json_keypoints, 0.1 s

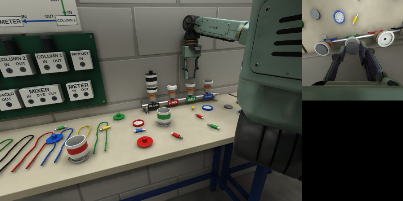R 771 -172 166, 0 0 -100, 18 98 0, 38. Base. Camera 109 229 316, 91 -24 -35, -28 -96 -7
{"arm": {"points": [771.2, -171.7, 285.7, 765.8, -200.2, 165.7, 776.5, -143.2, 165.7]}, "base": [0.0, 0.0, 0.000]}

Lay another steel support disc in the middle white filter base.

{"arm": {"points": [771.2, -171.7, 279.7, 766.2, -197.9, 159.7, 776.1, -145.4, 159.7]}, "base": [0.0, 0.2, 0.000]}
